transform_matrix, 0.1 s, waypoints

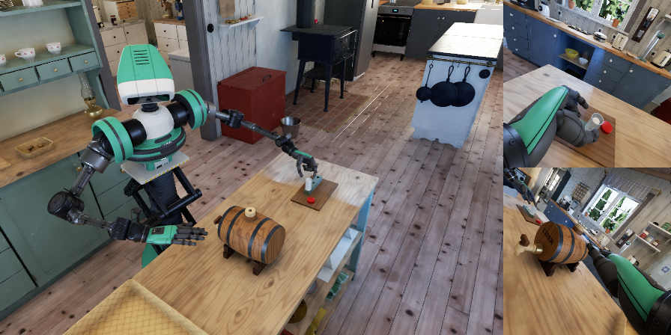R 545 -263 952, 33 35 -88, 61 63 48, 28, tips 55 104 74, 27 141 100, 5 153 102, -18 145 97, -40 123 85. L 590 447 902, 58 -59 -57, -71 -70 0, 30, tips 15 -15 125, 15 -78 125, 6 -44 74, -10 -40 66, -21 -39 60. Base. Camera 1286 -674 1809, -58 60 -55, 74 67 -4
right matrix: -0.721 0.611 0.327 0.545 0.693 0.632 0.348 -0.263 0.006 0.478 -0.879 0.952; gripper: 0.028; thumb: 0.055 0.104 0.074; index: 0.027 0.141 0.100; middle: 0.005 0.153 0.102; ring: -0.018 0.145 0.097; little: -0.040 0.123 0.085
left matrix: 0.397 -0.713 0.578 0.590 -0.402 -0.701 -0.589 0.447 0.825 0.001 -0.565 0.902; gripper: 0.030; thumb: 0.015 -0.015 0.125; index: 0.015 -0.078 0.125; middle: 0.006 -0.044 0.074; ring: -0.010 -0.040 0.066; little: -0.021 -0.039 0.060
base: 0.000 0.000 0.000

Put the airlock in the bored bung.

right matrix: -0.724 0.609 0.324 0.545 0.690 0.634 0.351 -0.263 0.008 0.478 -0.878 0.952; thumb: 0.056 0.103 0.074; index: 0.026 0.143 0.097; ring: -0.017 0.145 0.098; little: -0.039 0.123 0.085
left matrix: 0.398 -0.713 0.577 0.599 -0.402 -0.701 -0.588 0.436 0.824 0.002 -0.566 0.885; gripper: 0.031; thumb: 0.016 -0.015 0.125; ring: -0.010 -0.040 0.065; little: -0.021 -0.039 0.059
base: 0.000 0.000 -0.001
